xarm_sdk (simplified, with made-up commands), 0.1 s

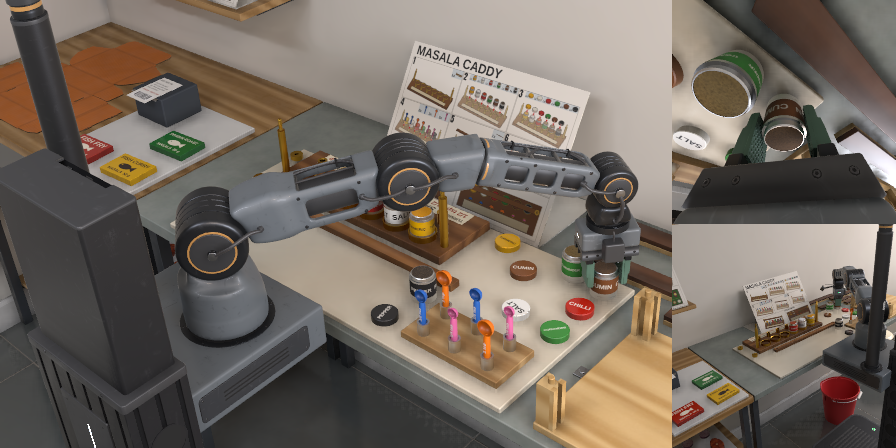R 564 -397 53, 1 0 -100, 74 -67 1, 46. Base. Camera -668 -1101 1096, 56 62 -55, 70 -71 -9
arm.set_servo_cartesian([563.5, -397.4, 52.8, 179.6, 0.0, 47.6])
arm.set_gripper_position(412)
base.move(0.0, 0.0, 0.0)

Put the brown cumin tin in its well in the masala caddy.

arm.set_servo_cartesian([563.5, -397.5, 53.7, 179.6, 0.0, 47.6])
arm.set_gripper_position(51)
